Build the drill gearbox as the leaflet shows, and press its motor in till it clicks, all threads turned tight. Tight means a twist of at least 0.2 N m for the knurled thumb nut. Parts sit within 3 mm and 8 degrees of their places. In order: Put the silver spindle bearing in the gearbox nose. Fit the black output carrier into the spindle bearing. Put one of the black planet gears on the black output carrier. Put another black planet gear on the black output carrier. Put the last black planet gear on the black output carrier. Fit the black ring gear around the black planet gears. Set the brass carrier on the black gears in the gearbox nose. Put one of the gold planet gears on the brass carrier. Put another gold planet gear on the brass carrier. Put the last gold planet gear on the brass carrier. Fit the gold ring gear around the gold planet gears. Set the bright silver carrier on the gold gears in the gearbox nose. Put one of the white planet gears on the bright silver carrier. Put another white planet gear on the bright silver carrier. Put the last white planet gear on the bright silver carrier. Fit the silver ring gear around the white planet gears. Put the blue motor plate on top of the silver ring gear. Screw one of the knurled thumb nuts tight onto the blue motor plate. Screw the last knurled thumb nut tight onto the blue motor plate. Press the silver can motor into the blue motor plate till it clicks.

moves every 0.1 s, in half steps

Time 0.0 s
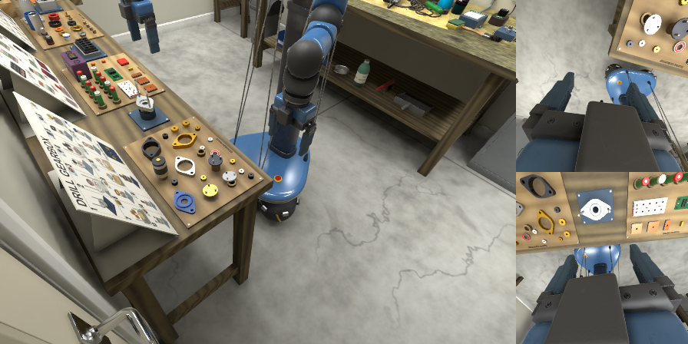C548 R421607473500600500428500569094e464573536 L531627392500600500428500569094e556578467

hold
B501502500
B504509501
B508518503
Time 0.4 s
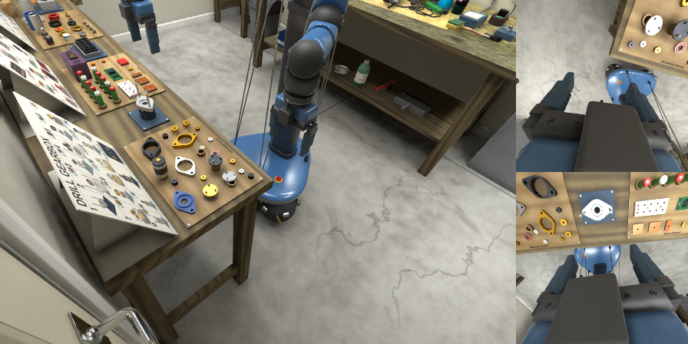C548 R422607471500600500428500569094e465573534 L532626390500600500428500569094e556578466

B513526505
B517534506
B520541507
B522547507
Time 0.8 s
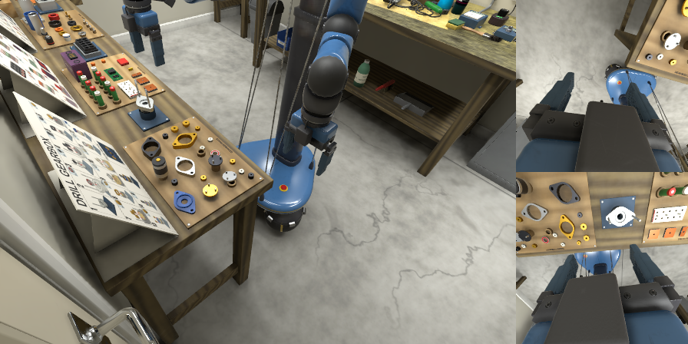C548 R430607451500600500426500568094e470573518 L541627372500600500426500568094e564578451

B524552508
B526555509
B528558510
B528559510
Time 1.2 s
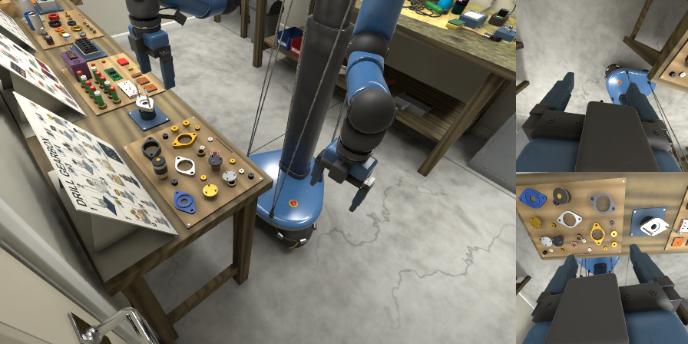C548 R443607422500600500424500565094e481573491 L557626346500600500424500565094e576578426

B528560510
B528559509
B527557509
B525553509
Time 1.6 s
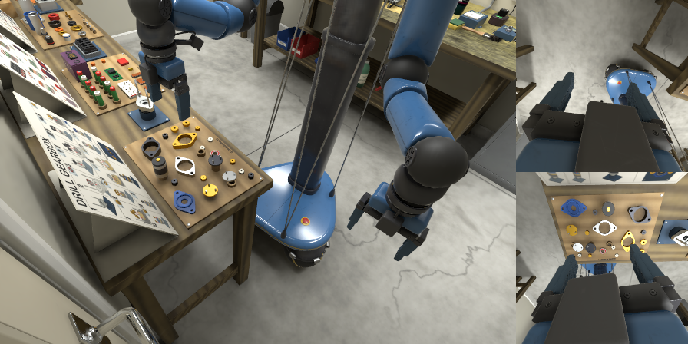C548 R458607392500600500422500563094e494573462 L573627319500600500422500563094e590578400

B523548508
B521542507
B517536506
B514529505
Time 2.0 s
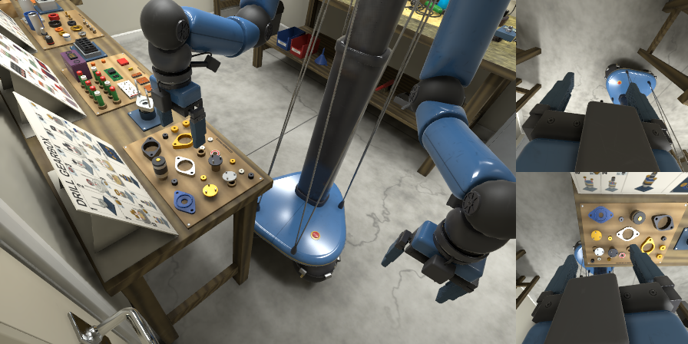C548 R468607371500600500421500562094e503573440 L585627301500600500421500562094e602578381

B510521503
R498498506 B506512502
B502504501
hold
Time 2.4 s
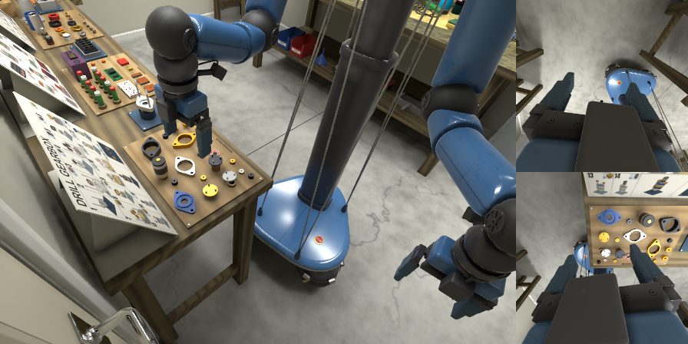C548 R471607366500600500421500561094e507573433 L589627297500600500421500561094e605578375

hold
hold
hold
hold
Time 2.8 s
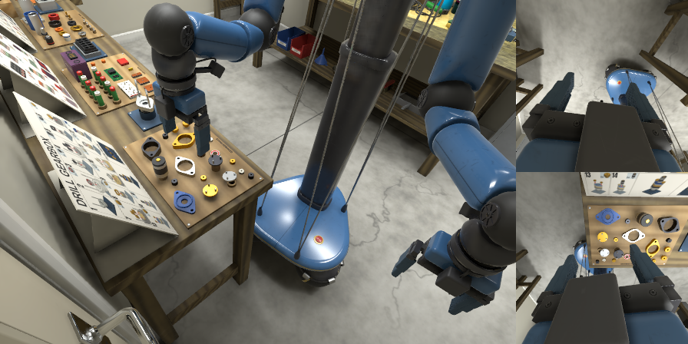C548 R470607367500600500421500561094e506573434 L588627298500600500421500561094e605578375

R503502497 L503504497 B500500500
R500510500e500512500 L500510500e500512500
R499526504e500528500 L499524504e500528500
R499540504e500538500 L499538504e500538500
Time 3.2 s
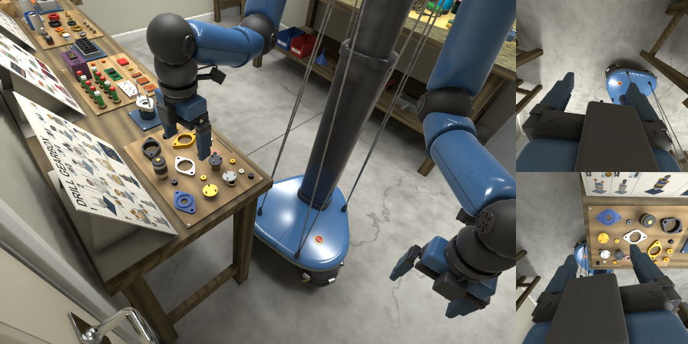C548 R471610367500600500421500561094e506576434 L588630297500600500421500561094e605581375

R499548502e501542502 L500546500e500540500
R501546498e501542502 L501548498e500540500
R501538498e500540500 L501540498e500540500
R501522498e497534497 L500524500e500536500
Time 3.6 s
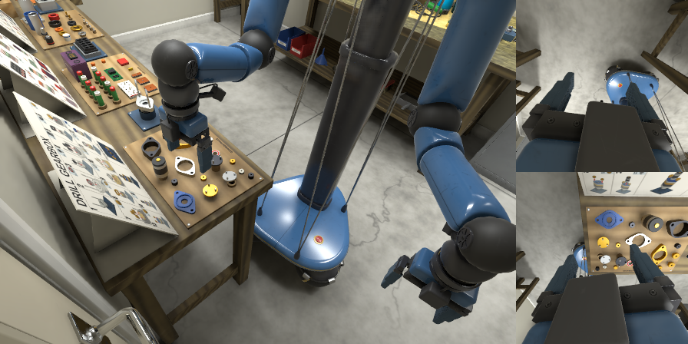C548 R471621367500600500421500561094e507585434 L588641297500600500421500561094e605590375

hold
hold
hold
hold
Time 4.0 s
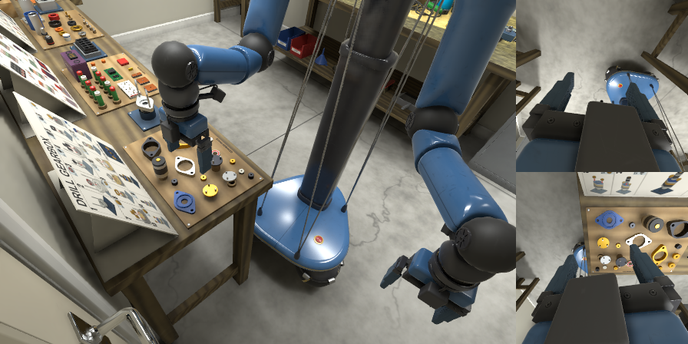C548 R470621367500600500421500561094e506587434 L588641297500600500421500561094e605592375

hold
R511504524495498503500
R526506552490496505500
R541510584488492507500
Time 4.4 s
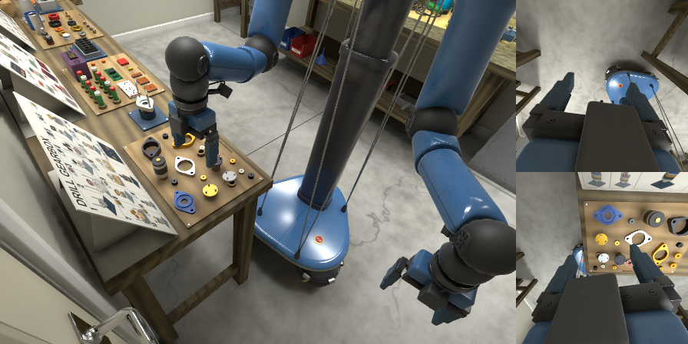C548 R474622374497600495419501559094e510591441 L588641297500600500421500561094e605592375

R553512608489490507500
R559512621494490505500
R558512616497492503500
R547512592500492500500
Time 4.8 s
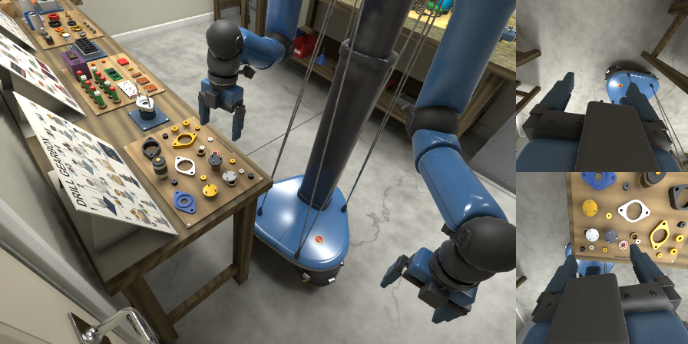C548 R487625400494599490415501553094e524597468 L588641298500600500421500561094e605592375

R533508564504494499500
R515506532
hold
R500500500
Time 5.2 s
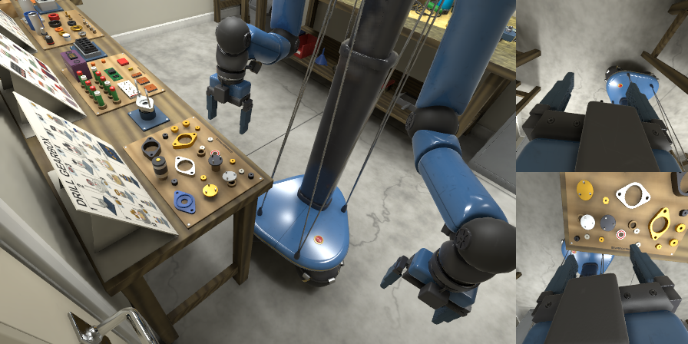C548 R490626406495599491414500552094e529597476 L588641297500600500421500561094e605592375

hold
R499502502500496500460
R494512505502480501460
R488526511504460501460
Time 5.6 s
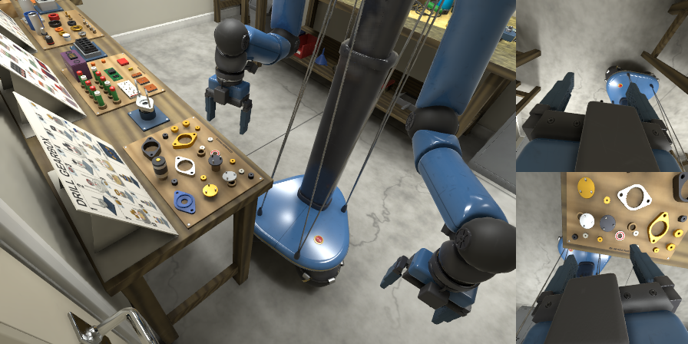C548 R489628406495600492409499542090e529597476 L588641297500600500421500561094e605592375

R482542518508434502500
R476554524510414503461
R473560527508406502500
R473562527508402500500
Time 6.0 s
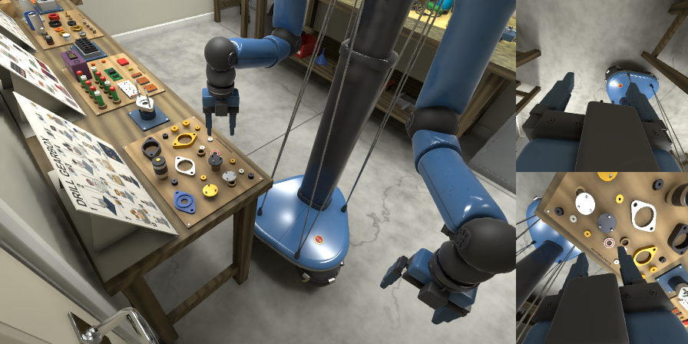C548 R484640412498600496403498477053e531597477 L588641297500600500421500561094e605592375

R473568525508402500500
R474570523506412500500
R482564518504438499500
R491552508502466501500
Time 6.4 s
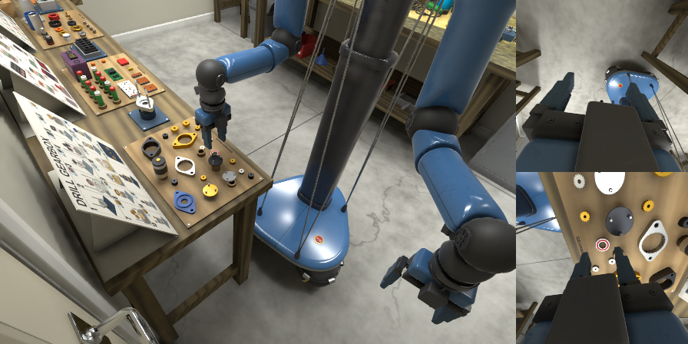C548 R479655416501600500430501429043e531597476 L588641297500600500421500561094e605592375

R497528503499486502500
hold
R502500501500500500500
hold
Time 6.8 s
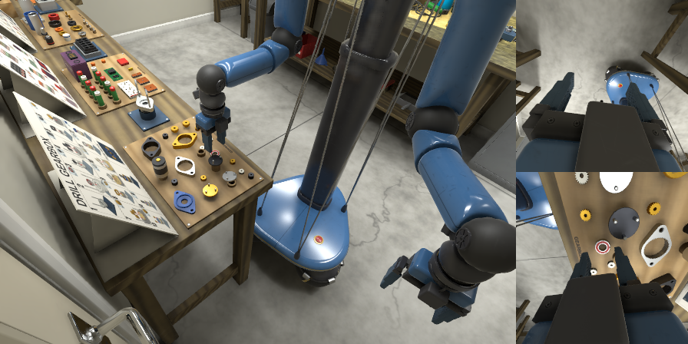C548 R479657416500600500433500426043e531597477 L588641297500600500421500561094e605592375

R500500500
R498512499
R499526498
R501530498
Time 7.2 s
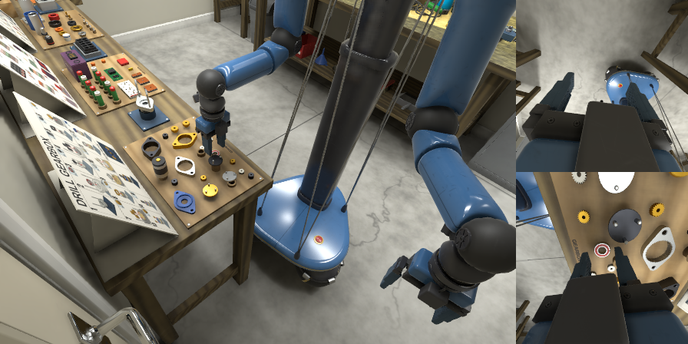C548 R479661416500600500433500426043e531597476 L588641297500600500421500561094e605592375

R500528500
R499524502
R500518500
R500508500
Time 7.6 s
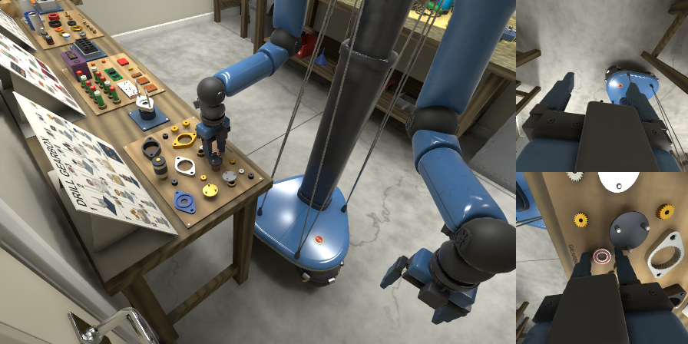C548 R479666416500600500433500426043e531597476 L588641297500600500421500561094e605592375

R500502500
hold
hold
R500500500500500500475
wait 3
